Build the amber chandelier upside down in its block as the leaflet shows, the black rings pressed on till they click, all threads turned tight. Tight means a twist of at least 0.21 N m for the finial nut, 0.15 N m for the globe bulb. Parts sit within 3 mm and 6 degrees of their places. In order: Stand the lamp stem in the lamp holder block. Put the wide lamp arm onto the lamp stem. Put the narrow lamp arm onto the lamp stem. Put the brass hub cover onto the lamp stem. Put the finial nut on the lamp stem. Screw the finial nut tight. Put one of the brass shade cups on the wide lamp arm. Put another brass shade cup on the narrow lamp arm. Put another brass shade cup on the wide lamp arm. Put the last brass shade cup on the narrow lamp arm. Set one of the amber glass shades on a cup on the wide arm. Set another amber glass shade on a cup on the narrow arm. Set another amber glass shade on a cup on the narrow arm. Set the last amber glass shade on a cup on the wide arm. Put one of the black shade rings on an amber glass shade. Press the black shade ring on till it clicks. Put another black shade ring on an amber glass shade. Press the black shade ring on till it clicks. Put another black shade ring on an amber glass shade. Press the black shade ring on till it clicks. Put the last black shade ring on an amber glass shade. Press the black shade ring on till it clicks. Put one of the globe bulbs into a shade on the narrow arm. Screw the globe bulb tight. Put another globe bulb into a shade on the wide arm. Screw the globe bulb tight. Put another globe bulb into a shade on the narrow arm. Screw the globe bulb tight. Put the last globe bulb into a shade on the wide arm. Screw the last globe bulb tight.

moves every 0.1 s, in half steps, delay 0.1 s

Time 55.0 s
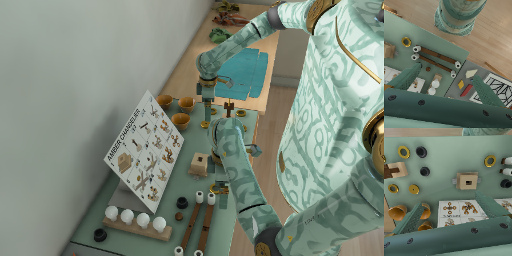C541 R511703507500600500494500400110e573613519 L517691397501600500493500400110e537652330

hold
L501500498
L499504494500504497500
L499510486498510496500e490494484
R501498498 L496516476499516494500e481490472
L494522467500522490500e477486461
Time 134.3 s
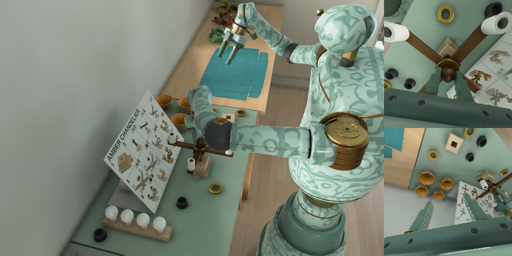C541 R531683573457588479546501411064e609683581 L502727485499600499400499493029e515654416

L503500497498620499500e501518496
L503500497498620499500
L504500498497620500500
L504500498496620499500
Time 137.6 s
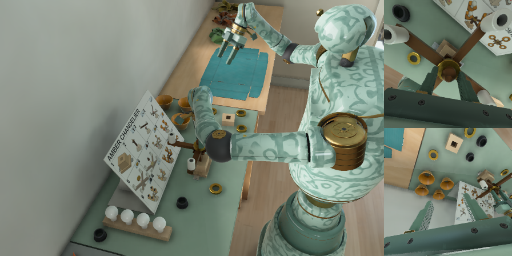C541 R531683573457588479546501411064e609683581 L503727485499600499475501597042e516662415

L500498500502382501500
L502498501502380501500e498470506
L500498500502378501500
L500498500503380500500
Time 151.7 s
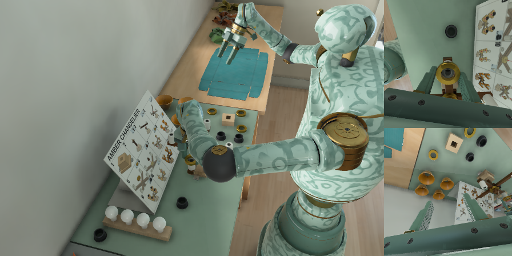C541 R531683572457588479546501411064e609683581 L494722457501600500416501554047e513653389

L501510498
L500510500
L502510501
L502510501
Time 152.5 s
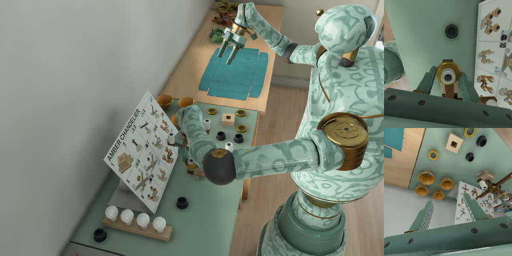C541 R531683572457588479546501411064e609683581 L494727457501600500416501555047e513656389

L500510500
L500510500
L501510498
L503510500
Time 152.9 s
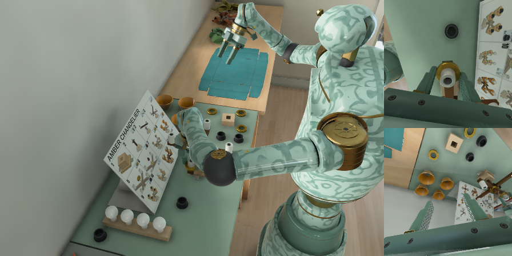C541 R531683572457588479546501411064e609683581 L494730457501600500416501554047e513658390

L503510500500500500515
L500506500
L500502500
hold
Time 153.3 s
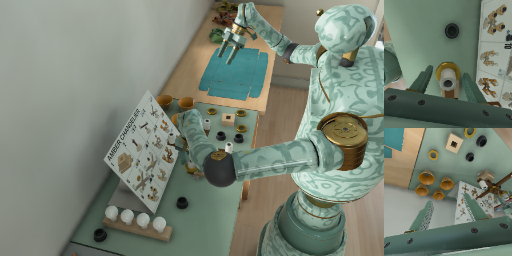C541 R531683572457588479546501411064e609683581 L494732457501600500416501554062e513659390

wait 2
R509526489503506493500 L501470498
R518556478507512482500 L500442497
R529584467511516473500e518512497 L499426492501496498500
R536600459512520466500e514514496 L498426480505488497500
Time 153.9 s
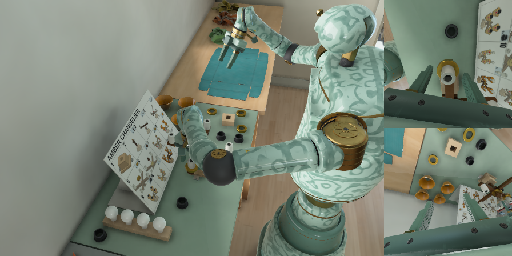C541 R532689570461591483542500409064e611683581 L494726457500600500416501554062e513655389

R538610456513522462500e507512495 L494434457509476495500
R539612455512524460497e496512492 L489444432515464491500
R541612453512524460500e489516488 L482446411520452491500
R542612452509524461500e481522482 L481446400523446493500
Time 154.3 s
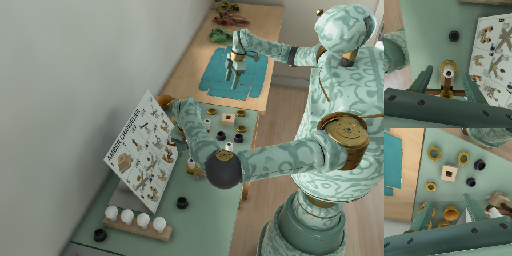C541 R540712562485599496526500404062e613687580 L492712449503600507408500540062e515648377

R542610449506524458500e475526477 L479444396525444495500
R540610450504522460500e471530472 L476444396527442496500
R537604455503520464500e474536466 L474442396526442500500
R533596460502518468500e479540462 L475444397524444502500
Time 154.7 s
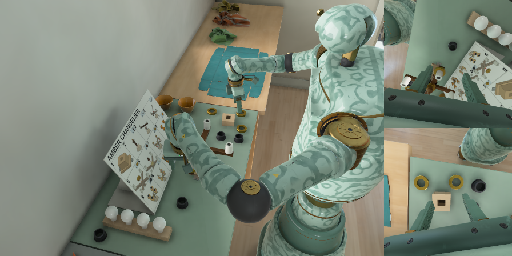C541 R548736551515599501509499400061e608692575 L488700427500597526400500499062e527645352

R523578472499512479500 L475446400523448503500
R511558486498506490500 L476450406521450506500
R505530497500502497500 L482460426515460507500
L488470449511472506500
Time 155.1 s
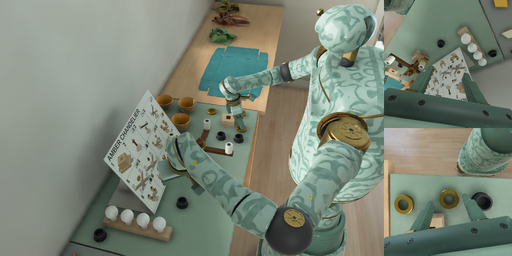C541 R553754545531595499499499400061e605700568 L482688406484591539408501460062e543645335

R499500502 L491484472506486502500
hold
hold
hold
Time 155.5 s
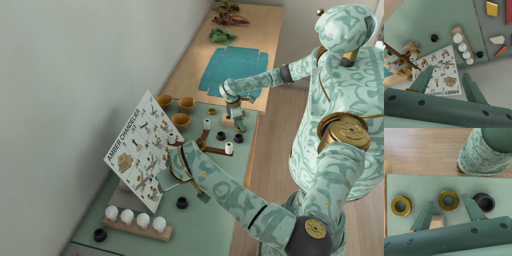C541 R553755545532595499499499400061e605700567 L480684398476588541414501449062e549645331

hold
hold
R500516500
R500530500500502500500
R501524498
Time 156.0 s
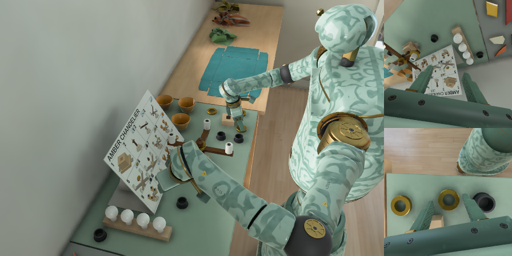C541 R553756545531595499499499400061e605701567 L480685399477588541414501449062e549645331

R500508500
R500502500
R500504500
hold
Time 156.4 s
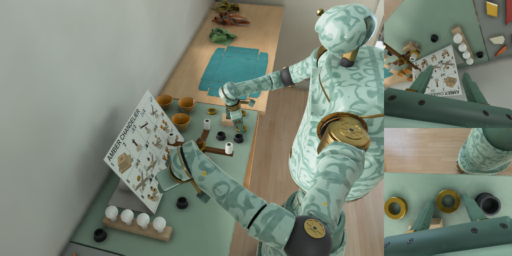C541 R553759545532595499498499400061e605703565 L480685399477588541414501449062e549645331

R500500500502500501500
hold
R503500500500500500460
R503500500500500500460
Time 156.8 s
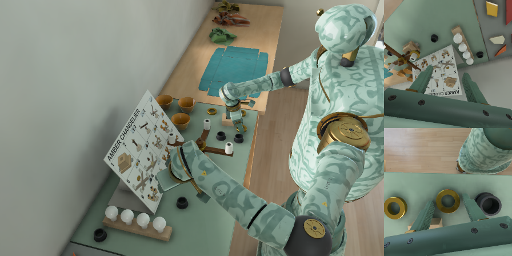C541 R553760545531595499498500400061e605703565 L480685399477588541414501449062e549645331

R500500500500500500460
R500498500500500500490
R500498500500500500490
R500500500500500500490
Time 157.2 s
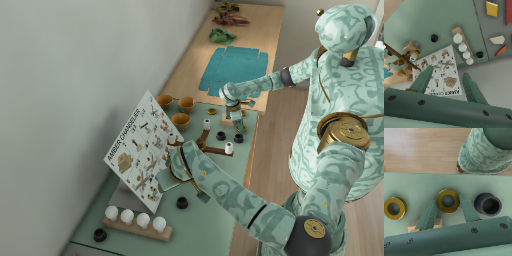C541 R553760545531595499498500400048e605703565 L480685399477588541414501449062e549645331

hold
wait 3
R502472501
R501442498e495474525
R496428489
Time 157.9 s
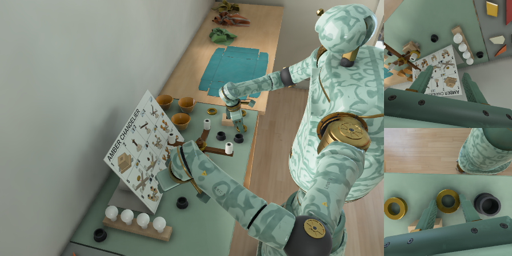C541 R553758545531595499498500400048e605702566 L480685399477588541414501449062e549645331

R492430475
R482432449
R474436425e434454505
R468436409
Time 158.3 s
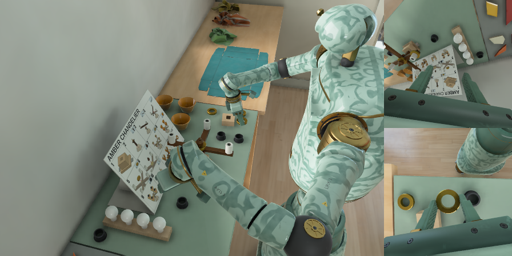C541 R551743539531595500498500400048e599694571 L480685399477588541414501449062e549645331

R467434401
R465434400
R465434400
R465434400
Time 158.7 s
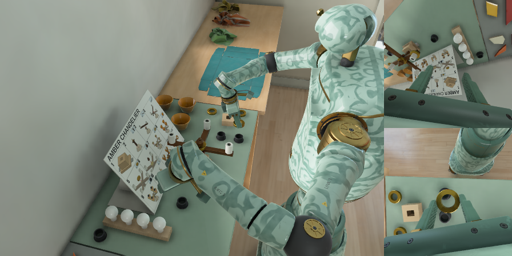C541 R544730519531595500499500400047e581684567 L480685399477588541414501449062e549645331

R465436400499500502500
R465444400
R467452398
R467472404e448482422
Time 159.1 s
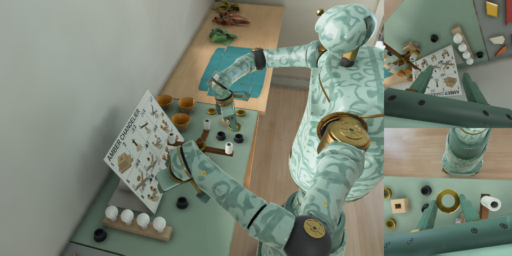C541 R537717498531595500499500400047e564673555 L480685399477588541414501449062e549645331

R470492414e462504420
R479512437e478516438
R487522459
R495518481
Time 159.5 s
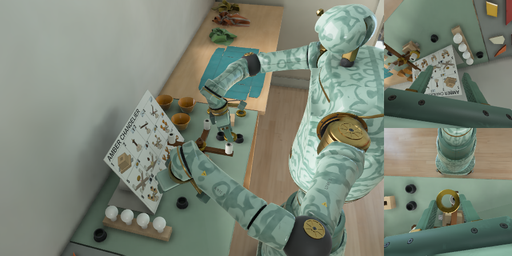C541 R530714480531595500499500400047e555671539 L480685398477588541414501449062e549645331

hold
hold
hold
R500502500
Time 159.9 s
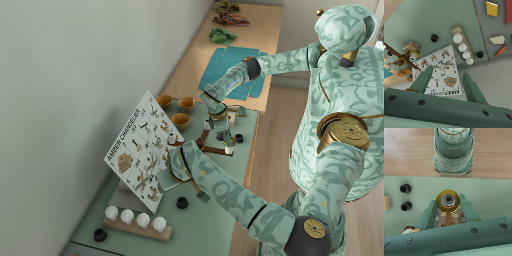C541 R530716477531595499499499400047e555673536 L480685399477588541414501449062e549645331

R500506500
R500508500498500499500
R500510500
R500510500
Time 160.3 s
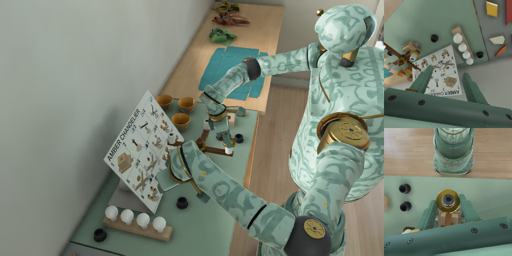C541 R530718477531595499499499400047e555674536 L480685399477588541414501449062e549645331

R501510498
R501510498
R502510501
R502510501
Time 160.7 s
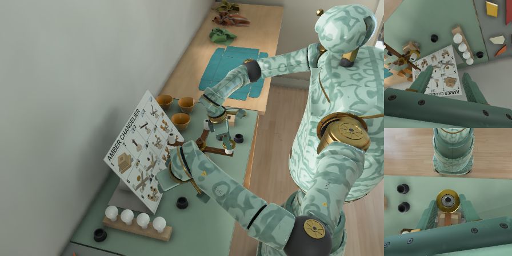C541 R529720477531595498499499400047e555676536 L480685399477588541414501449062e549645331

R500510500
R500508500
R500508500
R502510501
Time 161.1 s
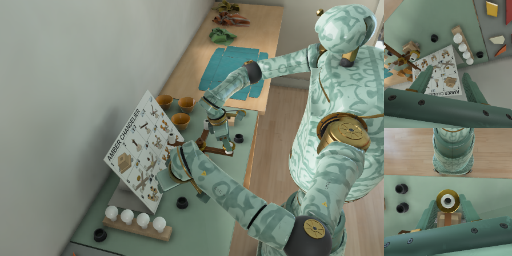C541 R529722477531595498499499400047e556677535 L480685399477588541414501449062e549645331

R503510500
R500512500
R499512502
R499512502
